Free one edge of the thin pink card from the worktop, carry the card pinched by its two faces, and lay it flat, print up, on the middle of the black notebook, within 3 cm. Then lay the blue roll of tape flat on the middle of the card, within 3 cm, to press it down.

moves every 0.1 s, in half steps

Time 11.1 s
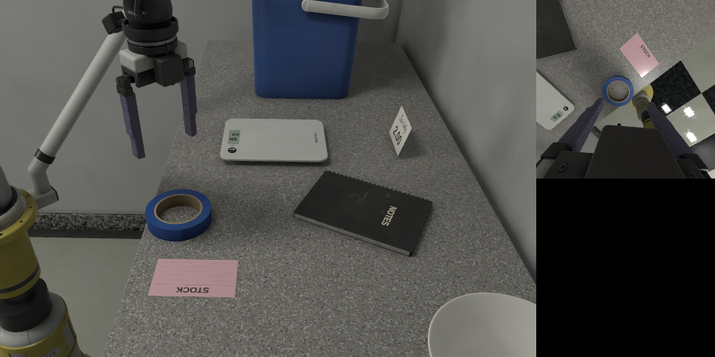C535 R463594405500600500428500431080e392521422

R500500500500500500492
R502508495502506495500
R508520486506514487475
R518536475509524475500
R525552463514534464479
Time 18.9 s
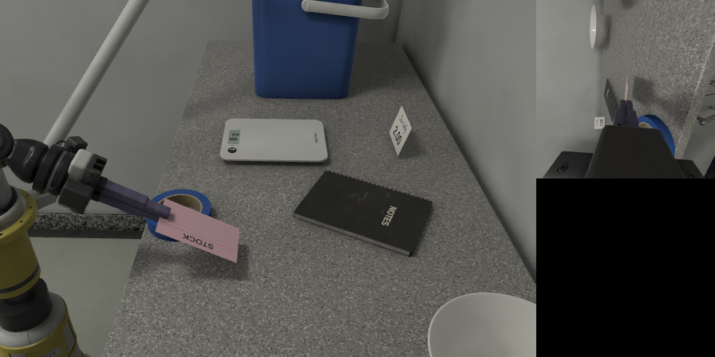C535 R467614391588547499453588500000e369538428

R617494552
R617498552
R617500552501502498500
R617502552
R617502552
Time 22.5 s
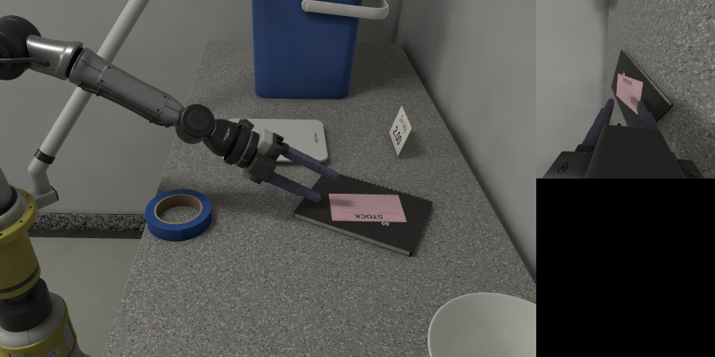C535 R526624420588548498452588501042e405563426

R490474502492492514500
R489476500491490516500
R486482498492492514500
R479490497492494512500
R477492497493494510500
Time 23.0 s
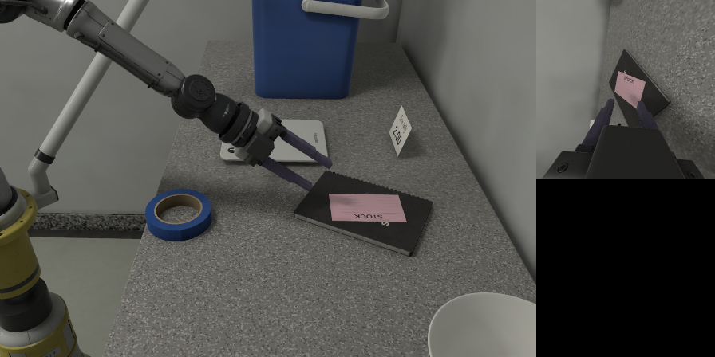C535 R523618420581558500442581490042e410542425

R477494497493492510500
R477494497492494512500
R477492497492494512500
R479494497493494510500
R484496497495496507500
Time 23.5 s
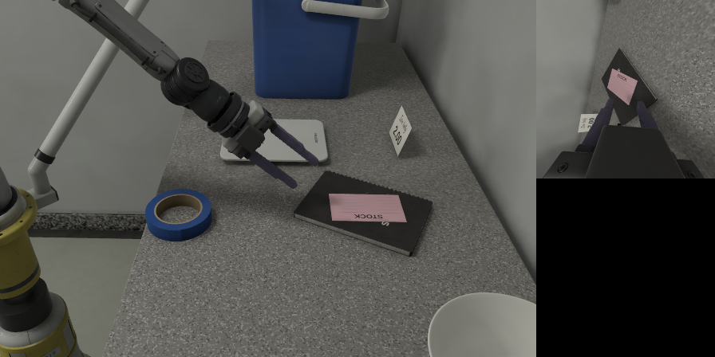C535 R516617419574567500434573480042e412530424

R490496498497498503500
R496496498499498502500
hold
hold
hold
hold
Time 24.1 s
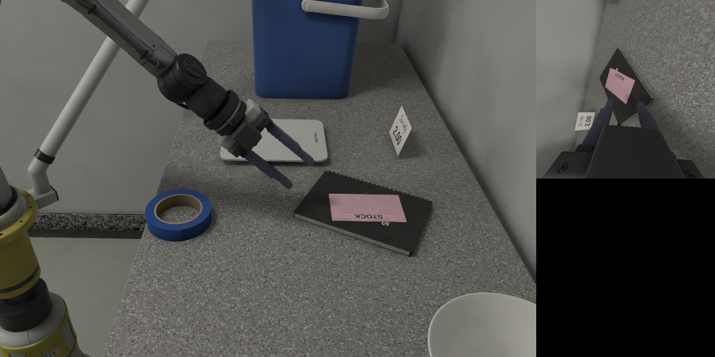C535 R515616419573568501433571478042e412528424

R489502500498498504500
R477504497494496508500
R474506495493494510500
R474506495495494511500
R468508494494494513500
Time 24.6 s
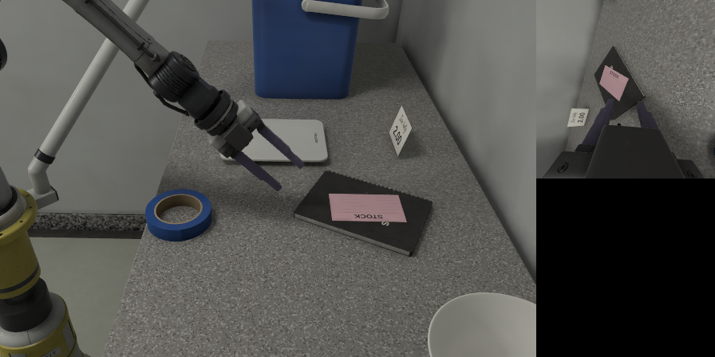C535 R509617418570572501431567473042e409526424

R460508491491494516500
R457510489490494517500
R453510488488492517500
R448512488488490517500
R428516485485486524500
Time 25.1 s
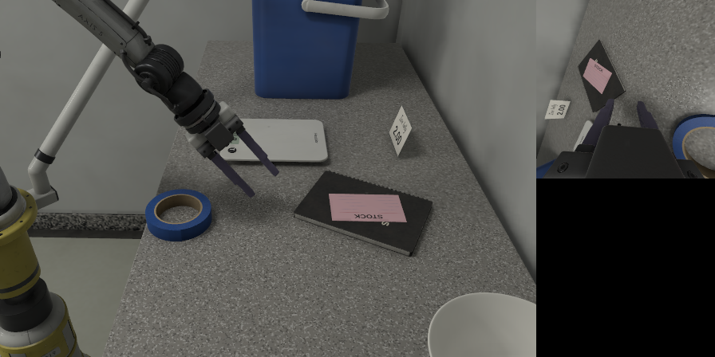C535 R497620416559581499425554462042e403524424

R406520480480482530500
R395522475478480534500
R392522476477480536500
R392520476477480536500
R397518476478480534500
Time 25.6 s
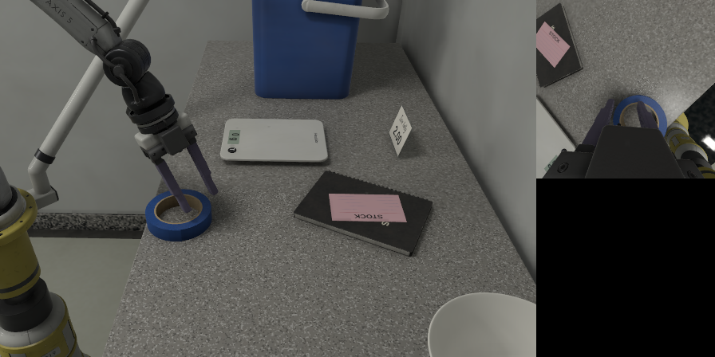C535 R470625410533594490422521440042e393520424

R413516479481484529500
R434512486486488522500
R459508493492492514500
R480504496495496507500
R490502498
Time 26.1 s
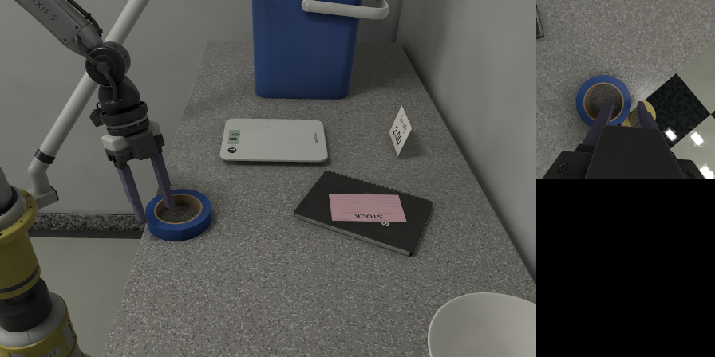C535 R454628406518596481427500431042e388519425

R496500500499500502500
hold
hold
R502518501
R502536501
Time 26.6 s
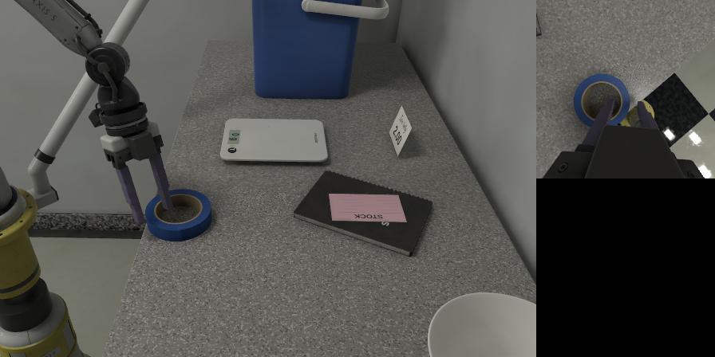C535 R454629406518596481427500431042e389519425

R500540500
R500534500
R500518500
hold
hold
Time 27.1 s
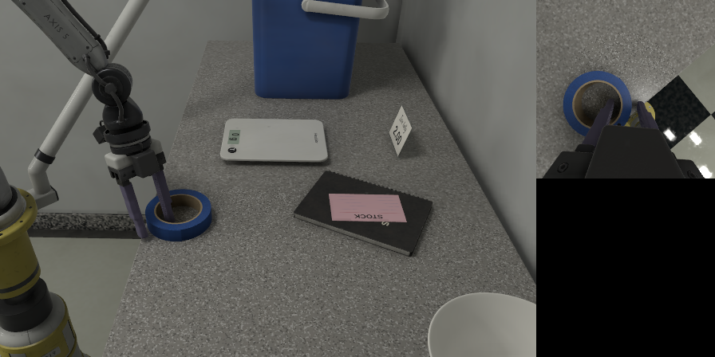C535 R454636406518596481427500431042e395521424

R500500500500500500460
R500500500500500500460
R500500500500500500460
hold
hold
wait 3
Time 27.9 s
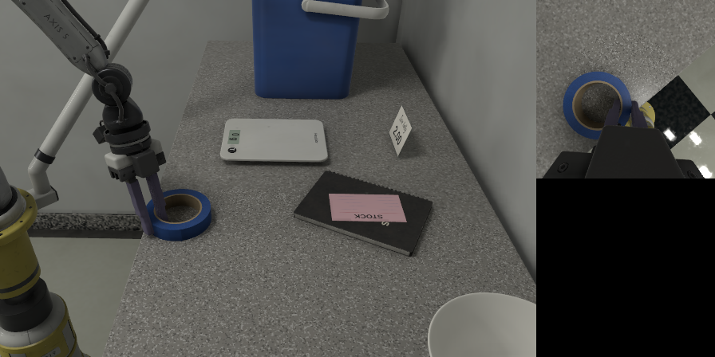C535 R454636406518596481427499431019e395521424

R506476501
R522454501
R553446504
R583454506
R602472506
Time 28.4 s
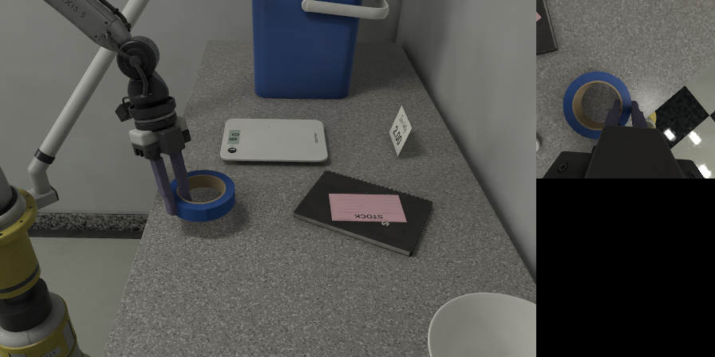C535 R468625407517597481427499431019e396521425

R614490505
R618498506
R618500506
R618500506
R618500506
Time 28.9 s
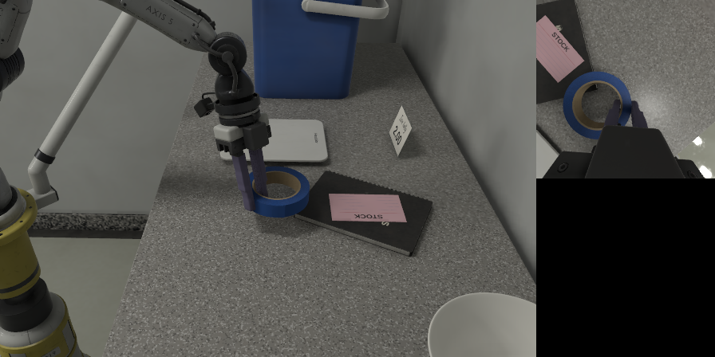C535 R499625409517597481427499431019e420532425

R619498507
R617498508
R607500506
R597500504
R582510503
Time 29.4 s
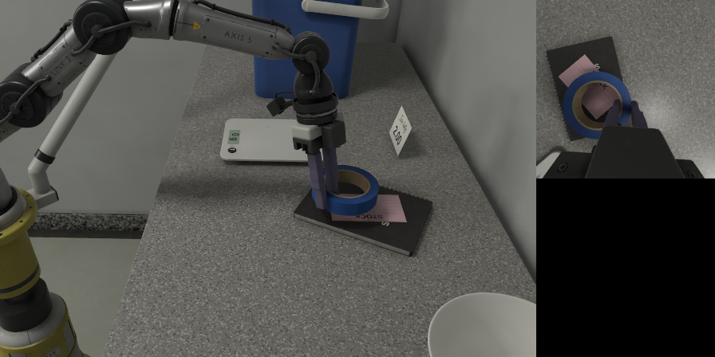C535 R528625411517597481427499431019e443554425

R562522503
R540526503
R523518502
R513510501
hold
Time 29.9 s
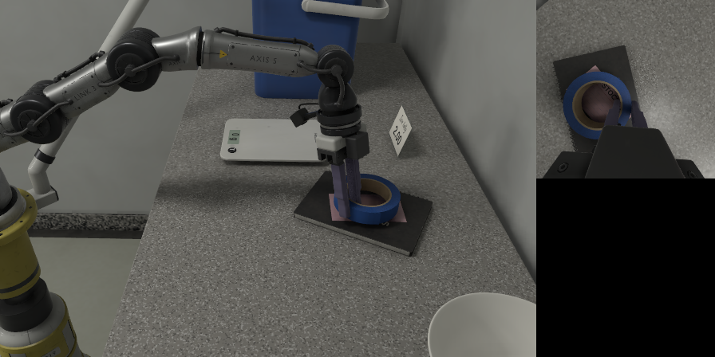C535 R536631411517597481427499431019e452568425

hold
hold
hold
R501506498
R501512498
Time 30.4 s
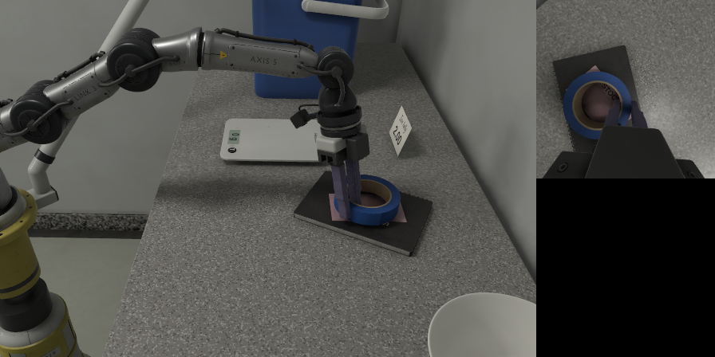C535 R536631411518596481427499431019e452569425

R500512500
R500506500
hold
R500500500
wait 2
R500500500500500500511
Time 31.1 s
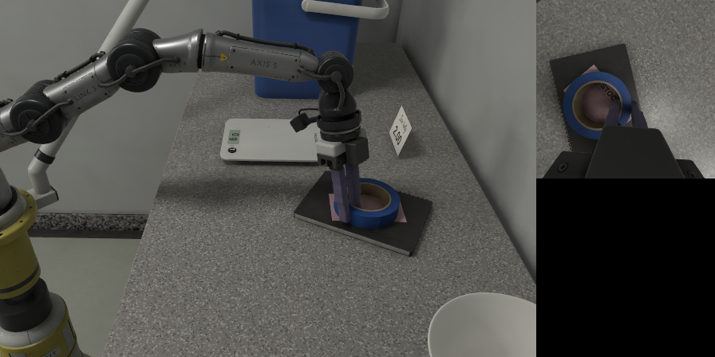C535 R536633411518596481427499431020e452569425

hold
hold
hold
R500490500500500500513
R500468500
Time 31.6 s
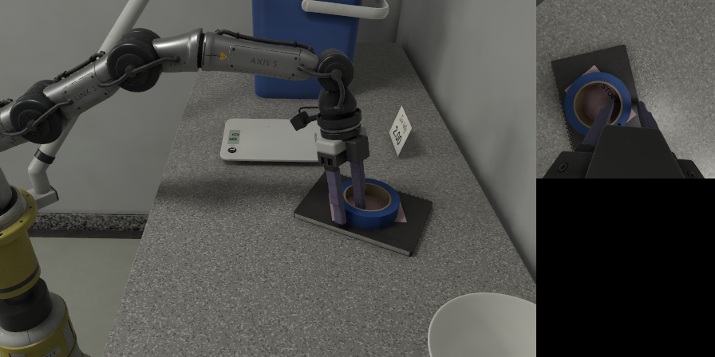C535 R536631411518596480427499431043e452569425

R497448501500500500516
R495436502
R488428501500500500517
R477426503
R472436503500500500507
